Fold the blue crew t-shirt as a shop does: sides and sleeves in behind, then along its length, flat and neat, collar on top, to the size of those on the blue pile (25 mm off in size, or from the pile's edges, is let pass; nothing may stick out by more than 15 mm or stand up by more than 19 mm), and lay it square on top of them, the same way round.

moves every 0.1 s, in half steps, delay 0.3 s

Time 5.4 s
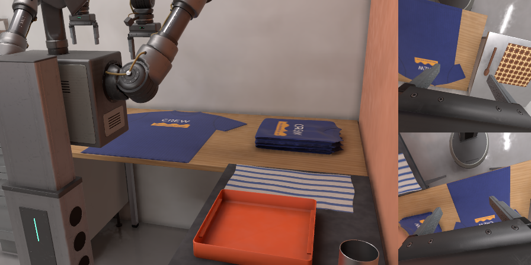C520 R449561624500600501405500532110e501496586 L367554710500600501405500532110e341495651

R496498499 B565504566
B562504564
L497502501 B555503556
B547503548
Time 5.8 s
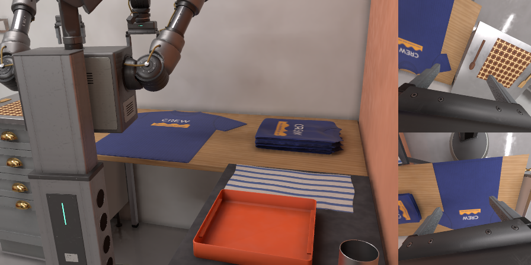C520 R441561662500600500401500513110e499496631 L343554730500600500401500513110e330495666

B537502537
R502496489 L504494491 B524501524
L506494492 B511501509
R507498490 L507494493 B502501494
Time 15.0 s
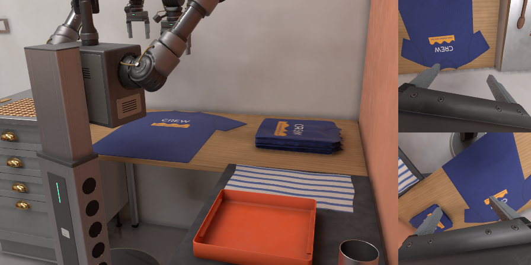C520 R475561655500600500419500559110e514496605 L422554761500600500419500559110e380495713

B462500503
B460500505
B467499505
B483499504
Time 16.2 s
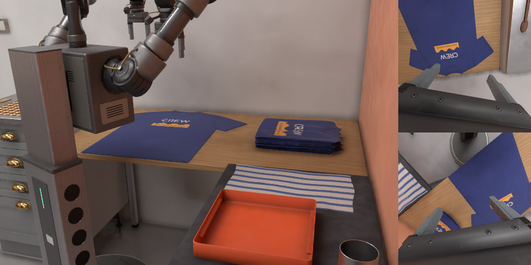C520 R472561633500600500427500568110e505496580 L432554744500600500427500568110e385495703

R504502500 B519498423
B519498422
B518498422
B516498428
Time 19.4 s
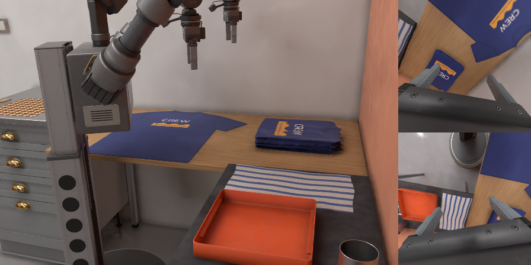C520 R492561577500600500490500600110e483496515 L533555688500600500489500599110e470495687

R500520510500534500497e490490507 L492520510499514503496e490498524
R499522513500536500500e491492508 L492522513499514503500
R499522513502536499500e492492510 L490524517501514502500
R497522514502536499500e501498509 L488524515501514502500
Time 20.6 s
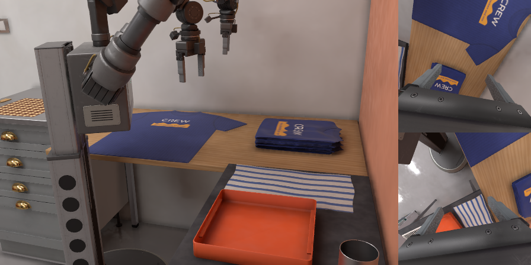C520 R492574584500600499560500580100e484495521 L527569696495600501518500598100e466497701

R499522513500536500497 L491524516499514503497
R497522514500538500500e510504518 L491524516501514502500
R496522512499538498500 L488524515502514503500
R495522511499536498500 L488524515502514503500
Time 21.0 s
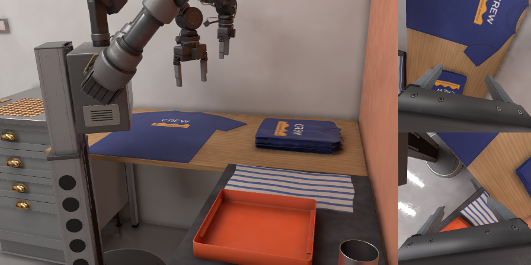C520 R491579587500600499577500563097e487497523 L526573699494600502527500596097e465498704

R495522511500536500497 L490524517501514502500
R496522512500538500500 L491524516501514502500
R496522512500538500500 L491524516499516503496
R496522512500536500500 L491522516499516503500
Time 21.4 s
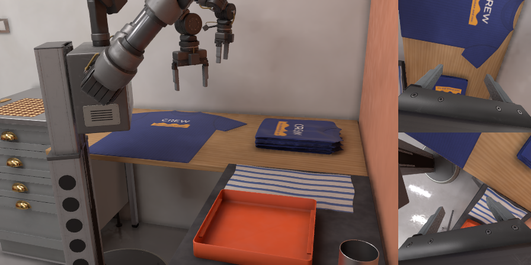C520 R490584589501600498593500537094e490499528 L523579703492600504538500593097e465499708

R496522512500536500500 L491522518501514502500
R495522513500538500500 L490524517502514503500
R493522512500538500496 L491524516502514503497
R495522511500538500500 L492524517501514502500e502516521
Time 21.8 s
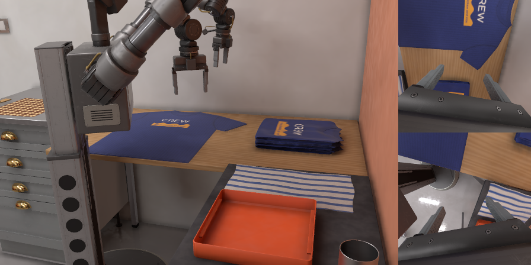C520 R490589592500600498599500511094e494501532 L522584706491599505548500588093e465501711

R495522511500536500495 L491524518501514502500e502522528
R493522512500536500500 L491524518501514502500e503524529
R493522512500538500500 L491524518501514502500e505522525
R493522512500538500500 L492524517501514502500e502518521
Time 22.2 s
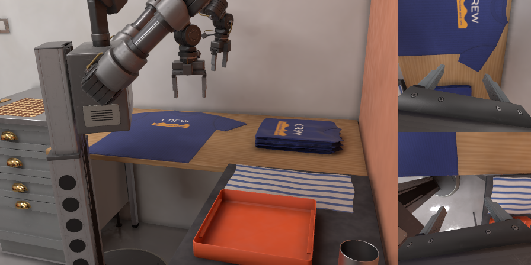C520 R489593594500600498599500486089e496503535 L520588709490599507555500583090e465503713

R492522510500536500497 L492522517504516502496e500512514
R492522510500536500500 L491522518504516502500e500510510
R492522510500538500500 L491524518501514502500e498508511
R493522512500538500500 L492524517501514502500e499510513
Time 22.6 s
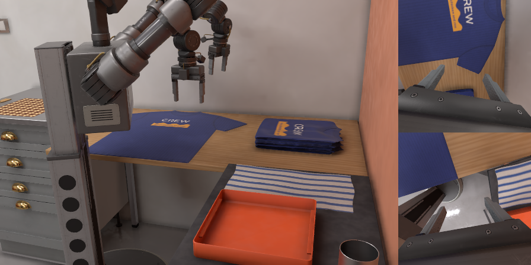C520 R487597597499600498592500460086e498506539 L518593713489599509564500577090e466508719

R492520513500536500497 L493524519501514502497e501516516
R492522513500536500500 L492524520501514502500e500516517
R492520510500534500500 L492522517501512502500e499512513
R496512505500522500500 L495512511503508501500e500506507
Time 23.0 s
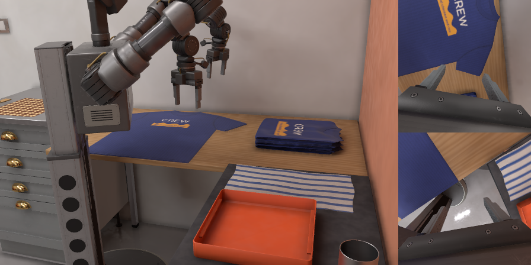C520 R486603599499600498576500434083e501510544 L516599718489599512573500568083e466511722

hold
hold
hold
R495508503500514500500 L497510507500506500500
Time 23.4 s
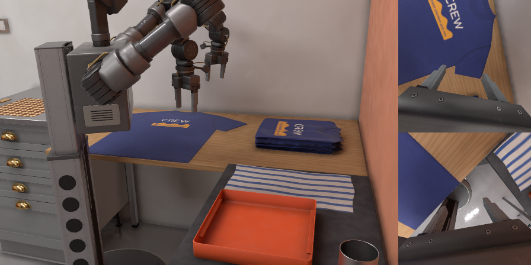C520 R485605601498600498564500423083e502511546 L515602720489598514577500564083e466512724

R492518510500530500497e504508517 L494520516501512502497
R491522511498536501500e506510520 L493524522501514502500e500518517
R491522511498538501500e508512519 L494524523501514502500
R491522511501538502500e510516518 L493524522501514502500e499522520
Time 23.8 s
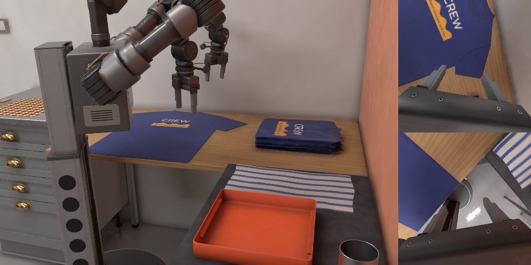C520 R484607601498600499556500417081e503512548 L515604722489598514579500561083e465513725

R489524512501538502497 L492524520503514501500e498526523
R491522511500536500500 L493522519503514501500e497522521
R490522510500536500500 L493524522503514501496
R488522511500538500500 L494524523503516501500
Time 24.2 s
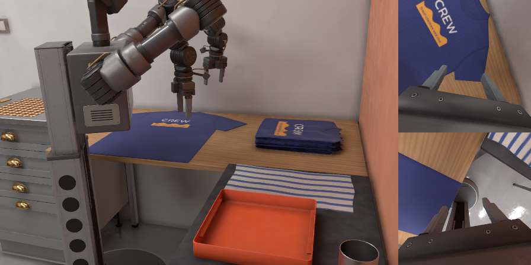C520 R482611604497600499534500406077e504515551 L514608726489598516585500553080e465516728

R488522511500538500500 L493524522504516502500
R490522510500538500500 L493522522504514502500e497520517
R487522509500536500496 L493524522503514501497e496528522
R488522511500536500500 L494524523501514502500e493524522
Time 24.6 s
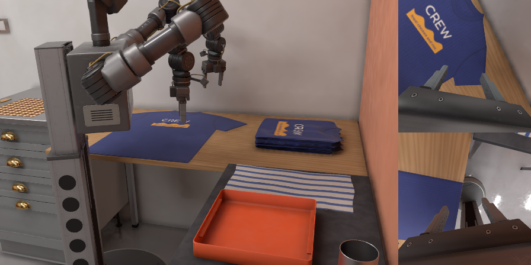C520 R480616606497600500508500400077e506518555 L512614730491598519590500544076e465520732

R488522511500536500495 L494524523501514502500
R488522511501538502500 L494524523503514501500
R487522509501538502500 L496524522503516501500
R488522511500538500500 L496522522503516501500e492520517
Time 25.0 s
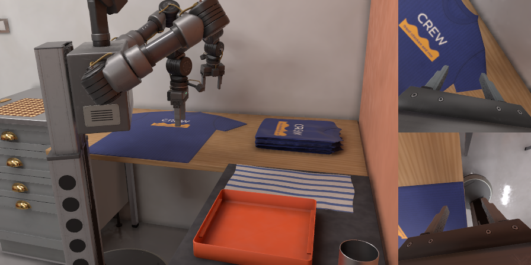C520 R478621608497600501481500402072e507522560 L511618735492597522594500534073e464525736

R487522509500536500497 L494522523503514501496e490528524
R486522512500536500500 L492524524503514501500
R486522512500538500500 L495524525503514501500
R487522509500538500500 L496524522503514501500
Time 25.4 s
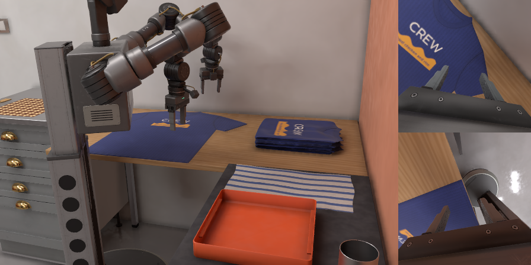C520 R475626611497600502452500412069e508527565 L510624740494597525597501522070e462530740

R487522509500538500497e497512521 L496522522502514499497e489520519
R487522509501536502500 L494522523502514499500e486524519
R485522510501536502500 L494524526503514501500e487530521
R485522510500538500500 L495524525504516499500
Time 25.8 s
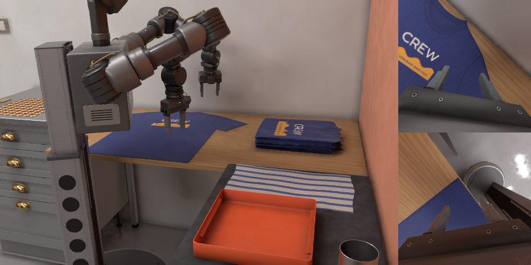C520 R472630613497600503432500426066e508530569 L509629745496596527599501514066e461533742

R487522509500538500497 L497524524504516499500e486526519
R485522510500538500500 L496524522503514501500e485530520
R485522510500536500500 L495522525502514499496e483534521
R485522510500536500500 L495524525502514499500e482528520
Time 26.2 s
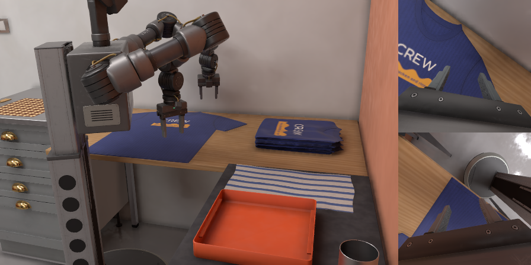C520 R469636615498600504413500450063e508534576 L508634751499596529600500501066e458539747

R485522510502538499500 L495524525502514499495
R484522508502538499500 L497524524503514501500e486526515
R486522507501538502496 L497522524504514499500e482532517
R485520510501536502500 L495522525504516499500
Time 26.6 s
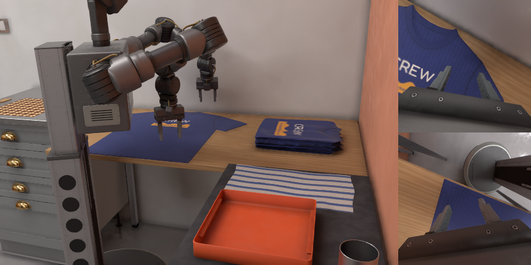C520 R466640617499600504403500475063e507538581 L507639756503595530600500491060e454545751

R485522510500536500495 L495522525502516499500
R485522510500536500500 L497522524502514499500e481530515
R487520509500536500500 L496522522502512499496e481536515
R488518508500530500500 L496520519502512499500
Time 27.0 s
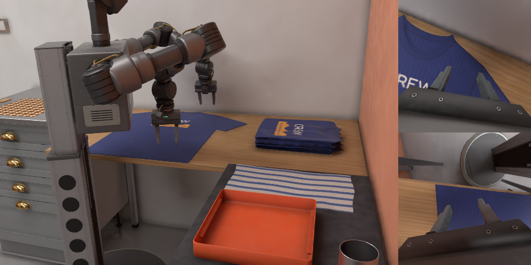C520 R463645619500600505400500502058e505543587 L506644761506595532598500480060e451550754

R491514504500524500497e496524515 L497516517502510499495
R492510503502518499500e501528509 L498510511502508499500
R494508502502514499500e504528502 L498506508e493510507
L499504503502502499500e495512503
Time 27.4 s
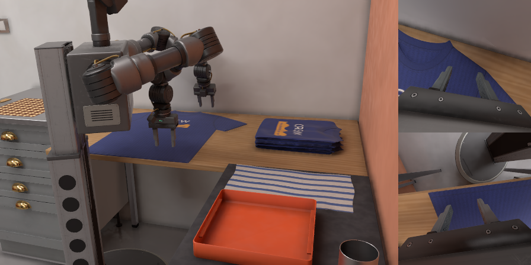C520 R460649621501600505403500524055e504547591 L506649766509594532596500472055e447556757

hold
L500500500
hold
R500502500
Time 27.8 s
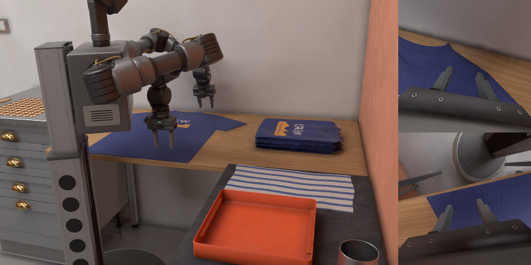C520 R460650621502600505405500530055e504551592 L505650767510594533595500470055e446557757

R500514500 L500510500
R500528500 L500522500
R500534500e509548499 L500532500
R500534500e510560493 L502532499e502528503
R499530498e510552493 L501530497
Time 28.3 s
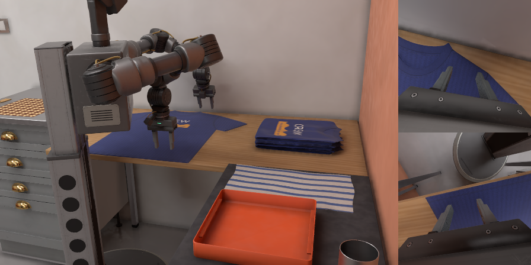C520 R460652621502600505405501530055e504551592 L505651767510594533595500470055e446558757

R499526498500500500500e503534498 L497526499
R500520500e502520499 L500518500
R500516500e499512503 L500514500
R500510500 L502510499
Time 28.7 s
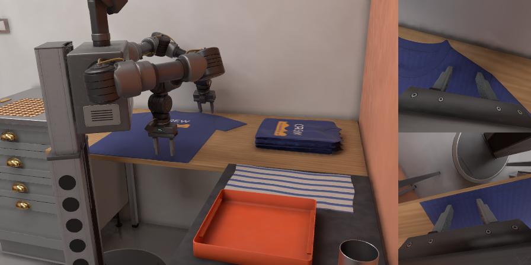C520 R460658621502600505405500530055e506562591 L505658767510594533595500470055e447562757

R500508500 L499508498
R499506498 L497506499
R499506498 L498504501
hold
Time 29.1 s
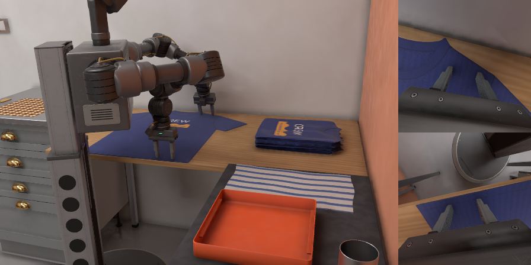C520 R460661621502600505405500530055e506565591 L505661767510594533595500470055e448563757

L500504500
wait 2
R500504500498500501492 L500504500498500501492
R500504500498500501490 L498502501498500501490
hold
